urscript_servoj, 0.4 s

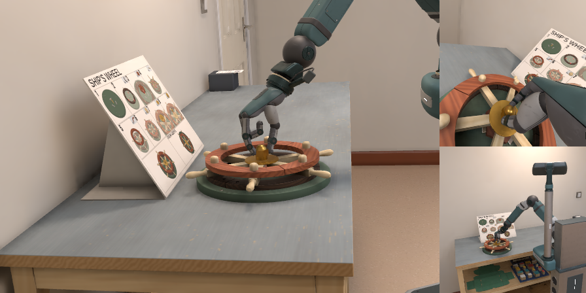R joints -38 37 101 3 21, 538 404 73, -8 21 -97, 93 36 0, 10, tips 14 28 124, 15 64 125, 7 44 64. Torso joints 597. Base. Camera 341 1669 417, 22 -94 -25, -98 -21 -7
servoj([-0.6596, 0.6420, 1.7654, 0.0512, 0.3680])
rq_move(227)
set_thumb([0.014, 0.028, 0.124])
set_index([0.015, 0.064, 0.125])
set_middle([0.007, 0.044, 0.064])
set_torso([0.597])
set_base([0.000, 0.000, 0.0000])

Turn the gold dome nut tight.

servoj([-0.6487, 0.6284, 1.8523, -0.0967, 0.6405])
rq_move(255)
set_thumb([0.019, 0.064, 0.108])
set_index([0.022, 0.031, 0.108])
set_middle([0.007, 0.044, 0.063])
set_base([0.000, 0.000, -0.0003])
